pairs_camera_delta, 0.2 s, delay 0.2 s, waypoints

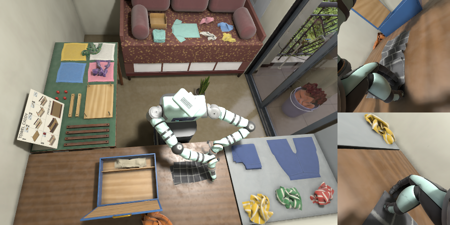R 348 525 1535, -10 45 89, 27 87 -41, 22, tips 13 21 104, 18 56 105, 3 55 105. L 301 403 1592, -11 47 87, 61 -66 44, 23, tips 12 -21 104, 18 -57 105, 3 -56 105. Base. Camera 1580, 9 -45 -89

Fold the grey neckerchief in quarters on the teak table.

R: position x=-1 y=-1 z=+3 rotation rx=-0.1 ry=+0.0 rz=+0.0 grip=-12 thumb thumb_x=+0 thumb_y=+5 thumb_z=+0 index index_x=+0 index_y=-8 index_z=+0 middle middle_x=+0 middle_y=-8 middle_z=+0 | L: position x=-3 y=+5 z=-1 rotation rx=-0.1 ry=-0.1 rz=+0.0 grip=-12 thumb thumb_x=+0 thumb_y=-5 thumb_z=+0 index index_x=+0 index_y=+7 index_z=+0 middle middle_x=+0 middle_y=+8 middle_z=+0 | base forward=+0 left=+1 turn_left=+0.0
